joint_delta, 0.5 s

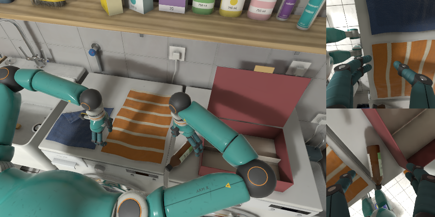R joints 134 98 -89 125 -74 99 -4, 402 -333 115, 0 -17 -98, -54 -83 15, 114, tips 0 -66 145, 12 65 147, -12 65 147. L joints 136 48 -82 117 -68 83 91, 370 7 96, 1 1 -100, 99 -11 0, 49, tips 0 38 146, 12 -28 147, -12 -28 147. Torso joints 372. Base. Camera -37 -333 835, 63 14 -76, 21 -98 0

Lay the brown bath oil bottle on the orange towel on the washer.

R500500500500500500500501t500499500i500501500m500501500 L504497494506500492563477t500482497i500509498m500509498 B500500500
